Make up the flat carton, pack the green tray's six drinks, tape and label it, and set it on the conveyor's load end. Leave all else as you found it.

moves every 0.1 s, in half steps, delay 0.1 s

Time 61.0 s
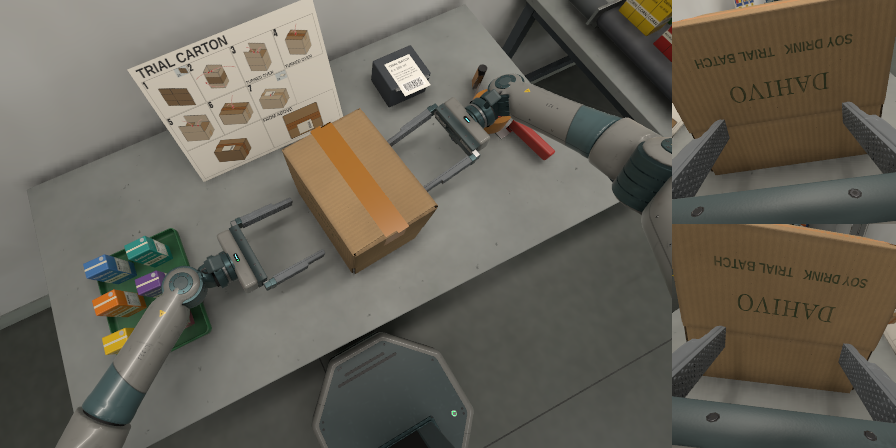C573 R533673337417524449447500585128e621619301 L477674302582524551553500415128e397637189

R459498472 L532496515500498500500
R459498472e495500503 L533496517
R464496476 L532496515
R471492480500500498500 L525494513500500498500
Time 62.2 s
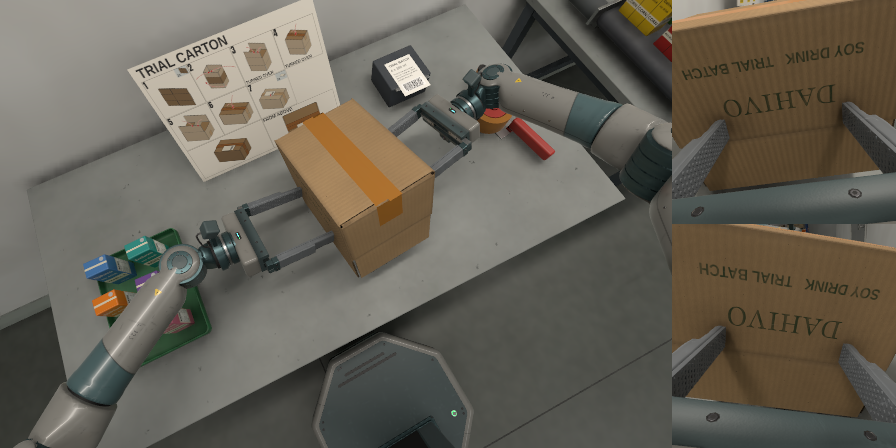C573 R525661331421519442450533580128e621613304 L483661306586524544550467420128e394627199

R483470488457502481500 L510470498460500476500
R483474488459504481500 L508474498460500476500
R481480488458504479500 L508478498460502476500
R481484488459504481500e481498506 L508482498460502476500
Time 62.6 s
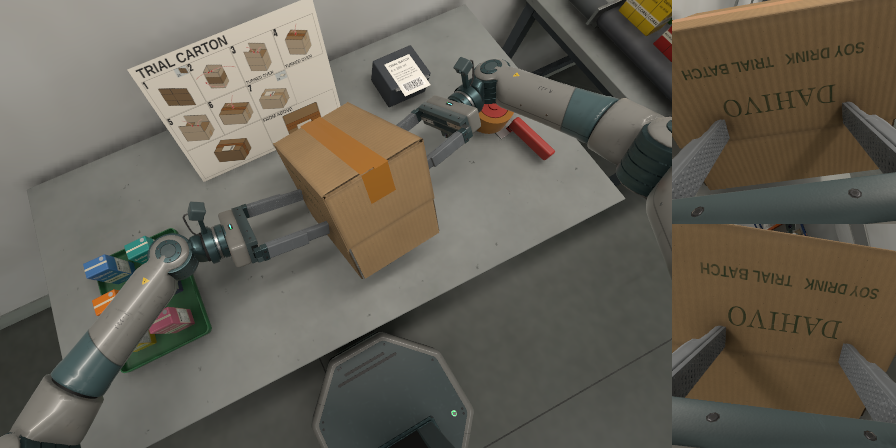C573 R524656331422513439457558569128e619612306 L483656306590522539544442431128e393623202

R480490486457506481500e483502506 L508488498460500476500
R480494486457508481500 L508492498461500474500
R480498486459508481500 L508496498461500474500
R480498486459508481500 L507496496461500474500
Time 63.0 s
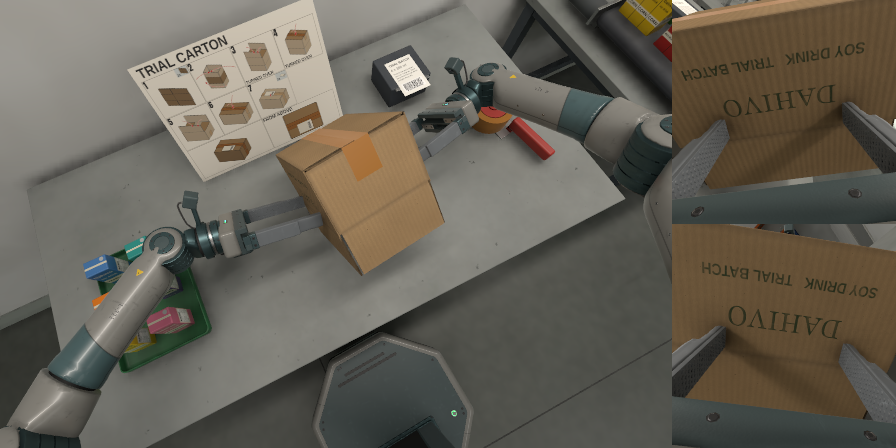C573 R523654331421507440467579552128e617612306 L482655305593517534533421448128e393622204

R480498486459510481500 L507496496462500476500
R480498486460510478500 L507496496461500474500
R480498486460510478500 L507494496461500474500
R480498486460510478500 L507494496461500474500
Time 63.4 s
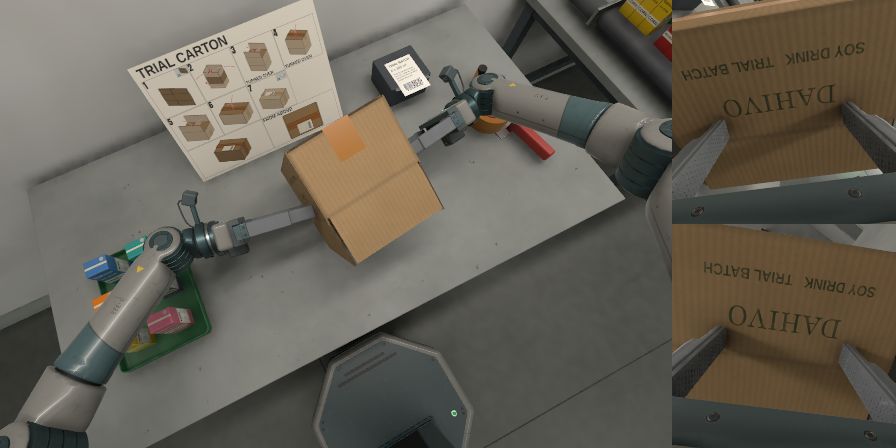C573 R521654330418501443480593531128e619613305 L481655305595510531520407468128e395623205

R480498486460510478500 L506494499461500474500
R481498488462510476500 L507494496461500474500
R481498490462510476500 L507494496461502474500
R481498490464512476500 L507494496461502474500
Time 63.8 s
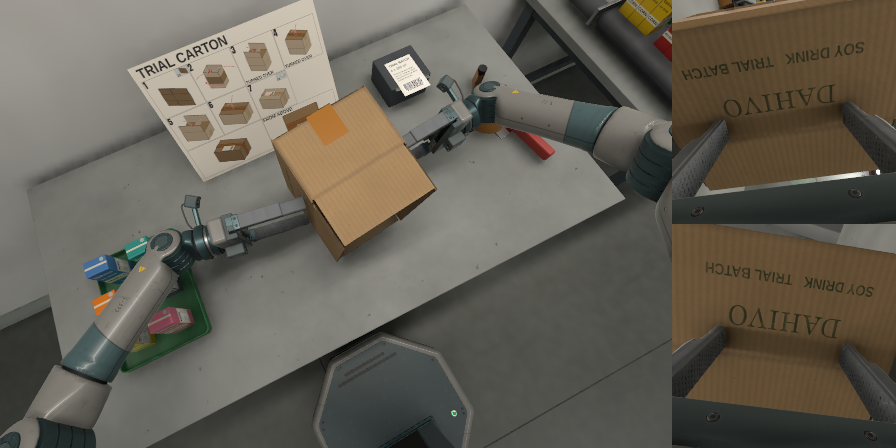C573 R520654329414500448495600508128e622612304 L479655304595503530506401491128e396625205

R483498488463512474500e515480501 L507494496461498474500e508506508
R483498488463510474500 L509494496461494474500
R483498488465508473500 L509492496462490476500
R483498489465506473500 L510492498462488478500
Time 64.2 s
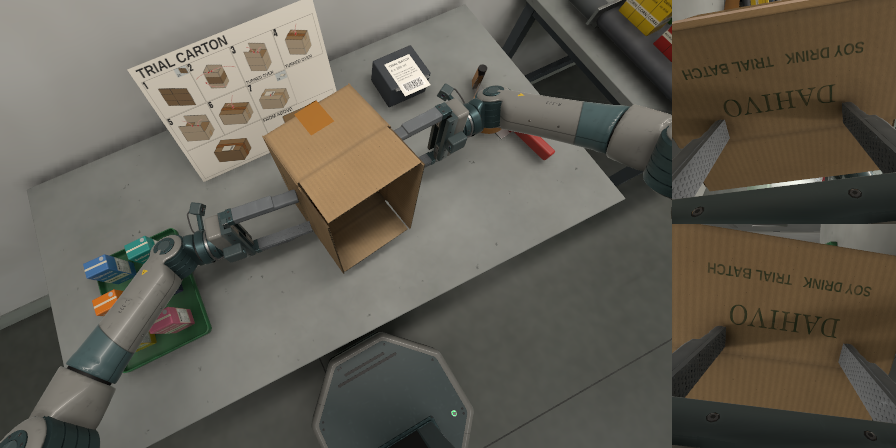C573 R519654329411502454510598485128e626609304 L478655304595496532491402515128e396626205

R483498489465506473500 L510492498463486480500
R483498489467506473500 L510492500461484480500
R483498488467506473500 L510492500461484480500
R485500487467506473500 L510492500459486483500
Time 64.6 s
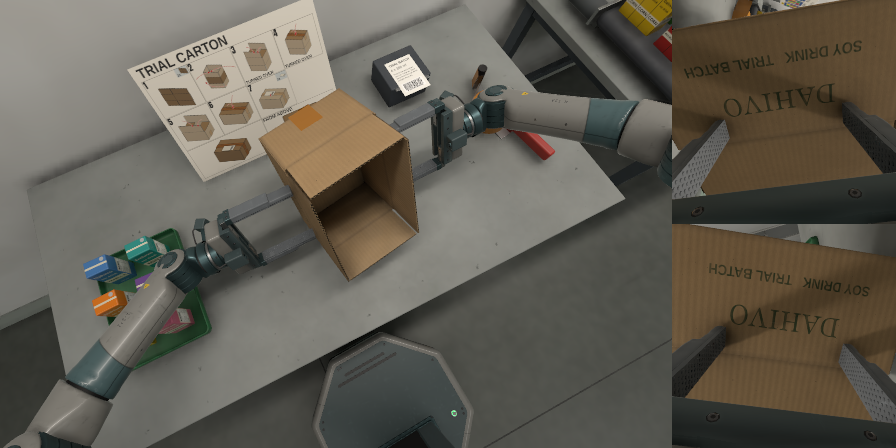C573 R518654329410506456524590464128e628605304 L478655303590493542477410536128e394626199

R485500487467504473500 L510492500459486483500
R485502489467504473500 L512494499459488483500
R485506489467504473500 L512498499459488483500
R485510489467502473500e479478517 L510502500457490483500
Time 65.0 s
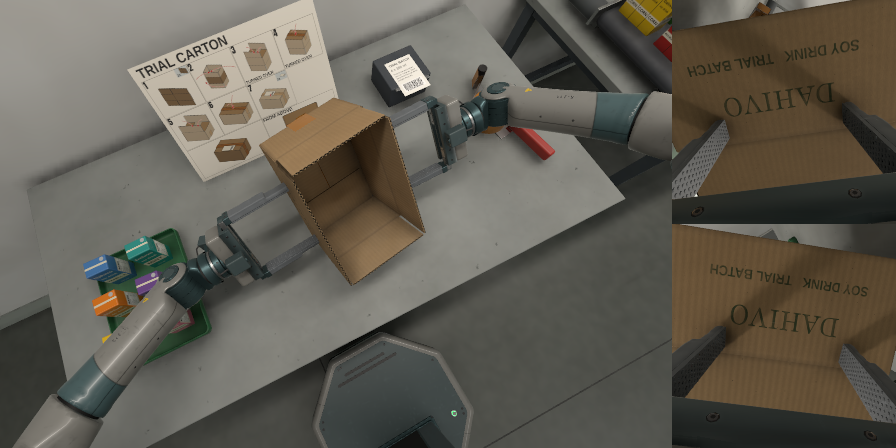C573 R517654329410512458536576445128e629601305 L478655303585497552464424554128e391625195

R485514489465502473500 L511506502457490483500
R485516489465500473500 L509510502457490483500
R487520489465500473500 L509516502455492484500
R489524488465500473500 L509520504456492486500
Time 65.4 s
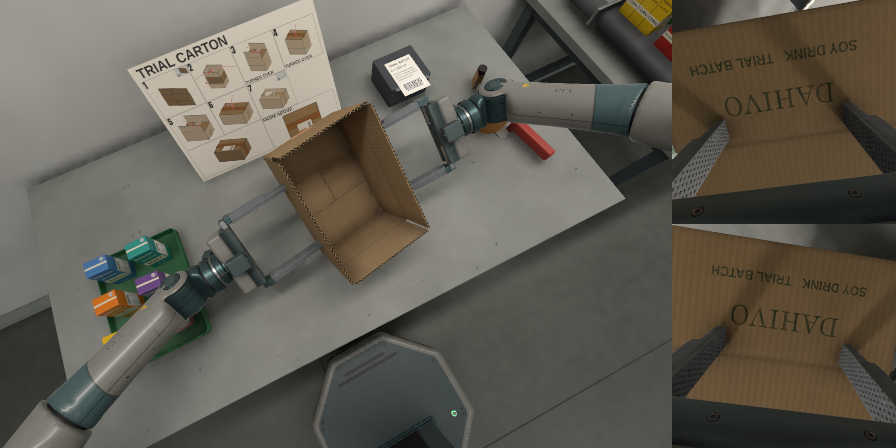C573 R517657329412518456546555430128e627598307 L477657302582504557454444569128e388621193

R489528488465500473500 L511524504456494486500
R489532488465500473500 L511530504454494488500
R489536488466498475500 L509534504454494488500
R487542489466498475500 L509538504454496488500
